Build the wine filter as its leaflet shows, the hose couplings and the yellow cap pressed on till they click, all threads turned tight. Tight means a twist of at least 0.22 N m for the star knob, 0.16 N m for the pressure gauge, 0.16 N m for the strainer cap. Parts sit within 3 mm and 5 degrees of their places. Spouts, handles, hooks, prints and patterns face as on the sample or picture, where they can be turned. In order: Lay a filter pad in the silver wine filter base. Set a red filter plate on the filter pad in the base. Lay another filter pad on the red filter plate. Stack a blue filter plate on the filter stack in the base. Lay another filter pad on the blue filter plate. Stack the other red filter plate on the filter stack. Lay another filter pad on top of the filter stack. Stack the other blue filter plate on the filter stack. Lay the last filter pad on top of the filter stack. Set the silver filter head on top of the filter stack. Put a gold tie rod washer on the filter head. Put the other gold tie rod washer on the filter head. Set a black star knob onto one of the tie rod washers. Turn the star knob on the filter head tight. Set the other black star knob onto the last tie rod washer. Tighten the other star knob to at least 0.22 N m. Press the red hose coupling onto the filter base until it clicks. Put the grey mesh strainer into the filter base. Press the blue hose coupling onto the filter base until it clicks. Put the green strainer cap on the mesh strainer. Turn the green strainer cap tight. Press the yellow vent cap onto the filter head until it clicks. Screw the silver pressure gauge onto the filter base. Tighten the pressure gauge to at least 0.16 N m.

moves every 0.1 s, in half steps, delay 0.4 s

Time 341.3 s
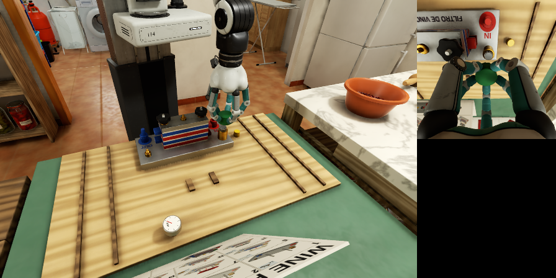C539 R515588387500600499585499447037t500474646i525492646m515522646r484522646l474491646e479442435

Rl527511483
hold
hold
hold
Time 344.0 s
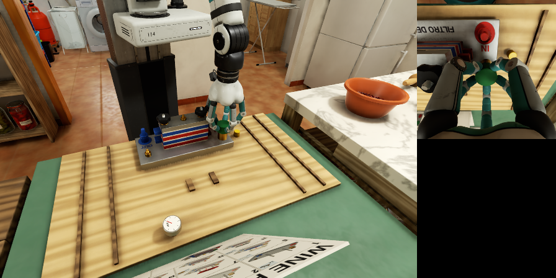C539 R515599390500600500583500444037t500474646i524491646m516521646r485522646l474492646e484448430

hold
Rt500515493i480508490m487483489r512479488l521508489
R498500500500498500500t500505498i493503497m495494497r504492497l508503497
Rt500499500i500500501m500500501r500500501l500500501
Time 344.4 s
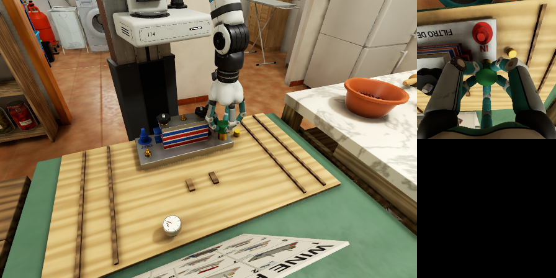C539 R515599390500600500580500440037t500474646i524491646m516521646r485522646l474492646e484448430

Ri501500500m501500500r500501500l499500500
R496494500m500500499
R496486500500502500500t500500499i500500499m500500499r500500499l500500499
R498480500t500498499i502499499m501502499r498502499l498500499
R498478500t500496499i503499499m501503499r498502499l496499499
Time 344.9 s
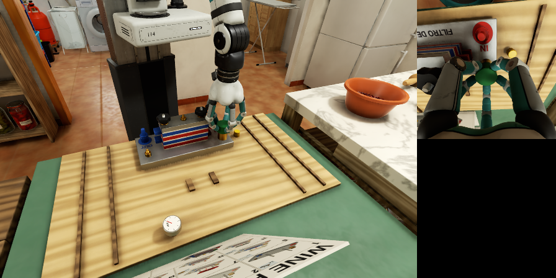C539 R515599390500600500580500441040t500472647i526491647m517522647r484523647l472491647e484448430

Rt500497500i503499500l497499500
Rt500498501m501502501l499499501
Ri502500501m501501501r499501500
R498498500
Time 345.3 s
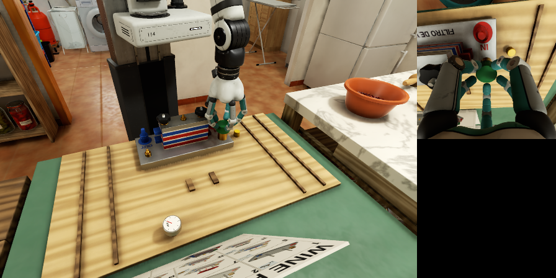C539 R515596390500600500580500440044t500470646i528490646m518524646r483525646l471491646e483446431

Rt500501500i500501500m500499500r500499500l501500500
R498496500500500502500t500505500i496501500m498497500r502496500l504501500
R498496500500500504500t500508500i493502500m496494500r505493500l507502500
R500494500500500508500t500510500i490503500m494492500r506491500l510503500
R500492502502500510500t500505500i490503500m493491500r506491500l510503500
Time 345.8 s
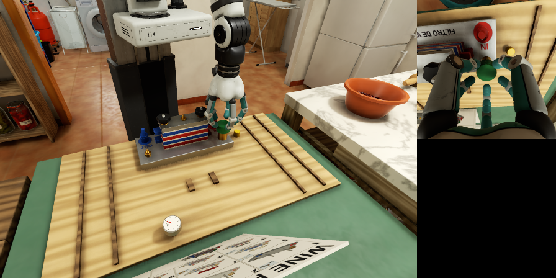C539 R515596390500600500580500440049t500468647i531490646m519526646r481527646l469490647e483446432

R500492502502500512500t500505500i495502500m497496500r503496500l505502500
R500492500501500514500t500504500i496501500m497496500r502497500l504501500
R500492500501500514500t500511495i487504493m492489493r508489493l514504493
R500492500500498512500t500501500i499501500m499499500r501499500l502500500
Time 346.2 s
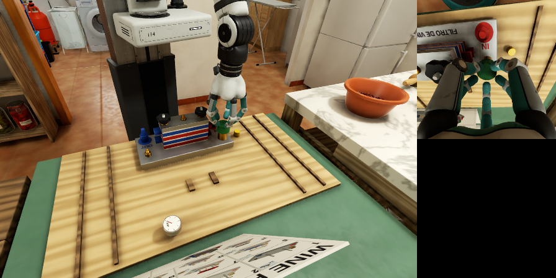C539 R515595390496600500580503440035t500476647i525492647m516521647r485521647l475492647e483446432

R498492500502486510500i502500501m501501501
R498494500506468506500t500496502m503504503r497504503l495499503
R498498500510442502500i502499501
R496502500514420499500l499500500
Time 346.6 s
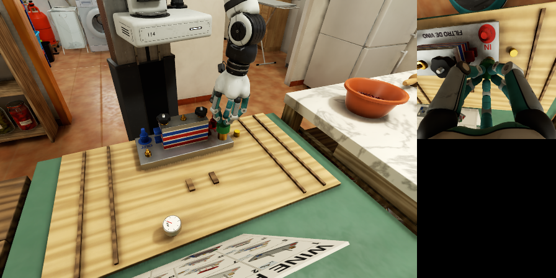C539 R515593390485599501579513440012t500485644i513496644m508511644r492511644l487496644e486447433

R496502502518408499500
R498500502520404499500
R498500500518402499500
R498500500518402499500
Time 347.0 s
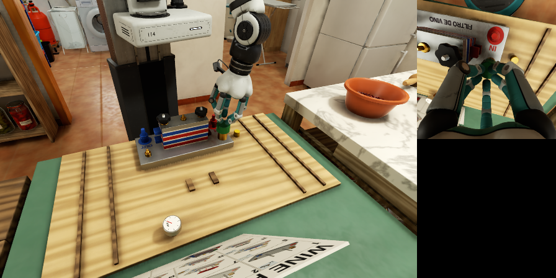C539 R515593390481598501594518470021t500481646i517495646m511515646r489515646l483495647e487448433

R498500500518406499500
R498500500518412497500
R496500500514434497500
R496500500508456500500
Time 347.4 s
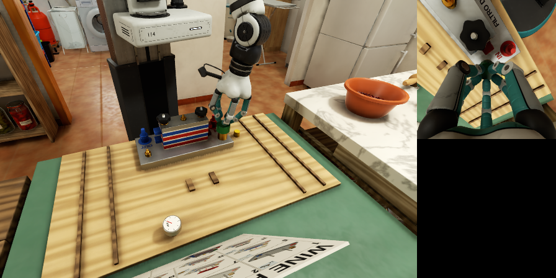C539 R515593390481598501589517543021t500481646i517494646m511515646r489515646l483494646e488448433

R498498500504478500500
R498498502
hold
hold
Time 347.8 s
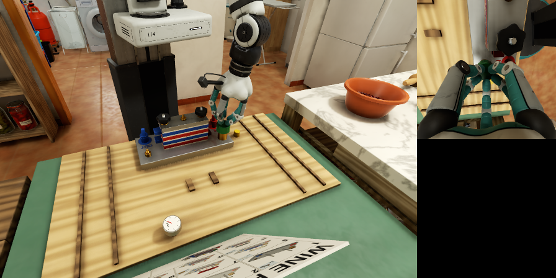C539 R515594390481598502554509584021t500481646i517494646m511515646r489515646l483494646e488448432

R498498500502480500500
R498498500508456500500
R498500500514432499500
R496500500516412499500
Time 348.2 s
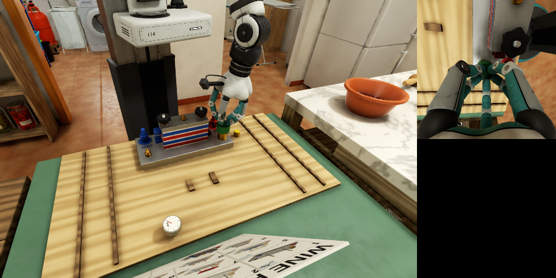C539 R515594390481598502546507589021t500481646i517494646m511515646r489515646l483494646e488448432

R496500500518402497500
R498498500520402497500
R498498500516418499500
R498500500510440500500
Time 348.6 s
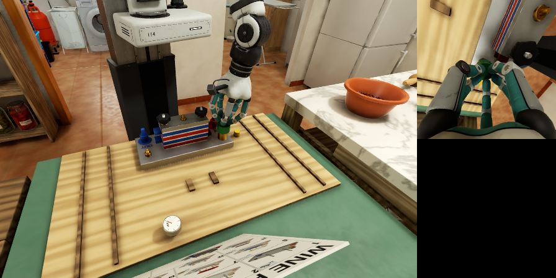C539 R515594390481598501508500600021t500481646i517494646m511515646r489515646l483494646e488448432

R498506500506466500500
R496512500
R496510500498512500500
R496506500496528500500
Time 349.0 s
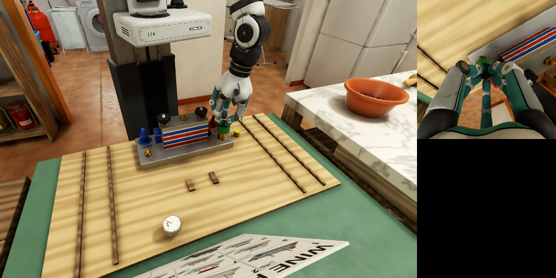C539 R515594390481598501445488583021t500481646i517494646m511515646r489515646l483494646e488448432

R496506500492540500500t500499501l499498501
R494506500490548500500
R494504502490554500500t500498502l498497502
R494504502490558500500
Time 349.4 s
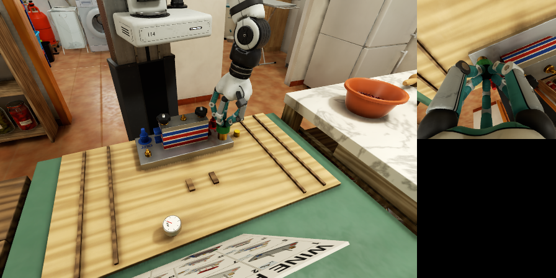C539 R515595390481598501442488581020t500483646i517494646m511515646r489515646l483496646e489449432

R496504500486574503500t500497501l497496502
R496506500484590503500t500497501l497496502
R496506498482600501500l496496503
R496504498480604501500t500501500l496495503
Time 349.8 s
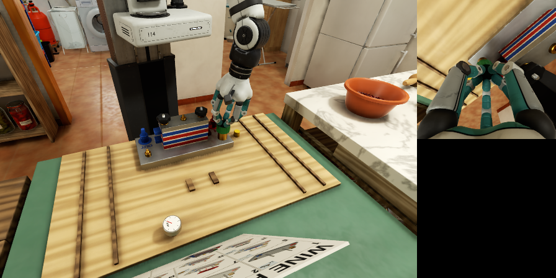C539 R515595390482598501474494596019t500483646i517494646m511515646r489514646l484496645e489449432

R494504498478606503500r497501501l495495503
R494506500478606503500r497501502l495496503
R496506500480606501500r496501502l495497503
R496504500480604501500l495497503
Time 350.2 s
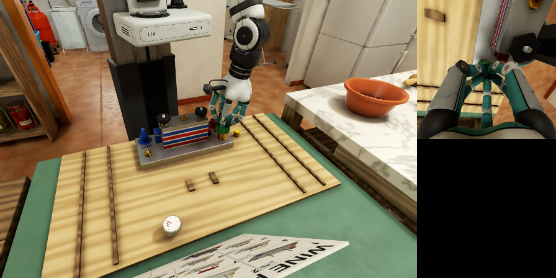C539 R515595390482598502540506591021t500480647i517494646m511515646r491515645l484496645e489449432

R496504498480604503500r495502503
R496506500480606503500
R496506500480606501500m499502501l499501500
R494506500480606501500r494503503l502503498
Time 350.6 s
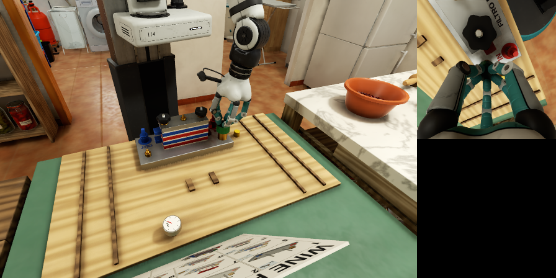C539 R515595390482598501592517535019t500481647i517494646m511514646r491514645l483493647e489449432

R494504498480606501500m500504502l503503498
R494504500480606503500r494504503
R496506500480606503500m500505502
R496506498478606501500m500505503r497503502
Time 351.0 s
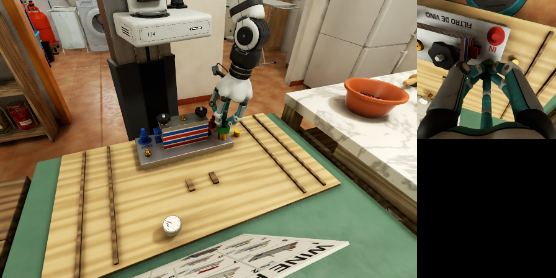C539 R515595390481598501589517457018t500481647i517494646m510513645r491513646l480492649e489449432

R496506498478604501500i501501501m501506503r499503501
R496504500480604501500i502502502r502500499
R496504500480606503500i503502502m502507503r504498498
R496506498480606503500
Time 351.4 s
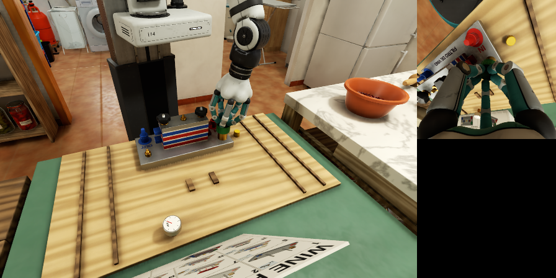C539 R515595390481598501531507405021t500481647i516493645m510513645r486516648l482494647e489449432

R496506498480606501500i504501502m502504502
R496506498478606501500i504501502m502501501
R494508498478604503500m500497499
R494508500480600503500
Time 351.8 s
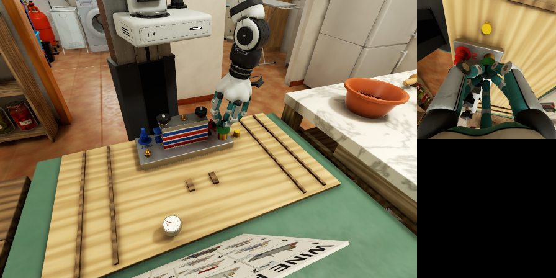C539 R515595390481598501456493411023t500482647i516494646m510517647r488516648l482494647e489449432

R494508500482586503500i503499501m499497498
R492508500486570503500
R492508502488560502500t500498501i501498501
R492506502490556502500
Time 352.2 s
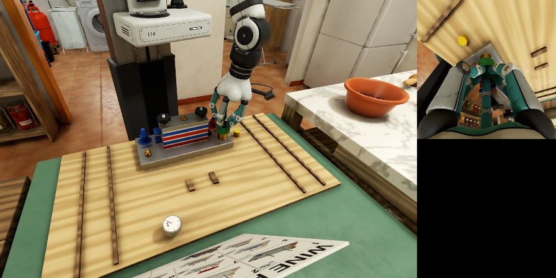C539 R515595390482598501407483469022t500482646i518496647m512517648r489515647l482494647e489449432

R494506500492548502500t500497501i500499500
R494508500492540502500t500497502
R494506500494526502500t500496502i499500499
hold
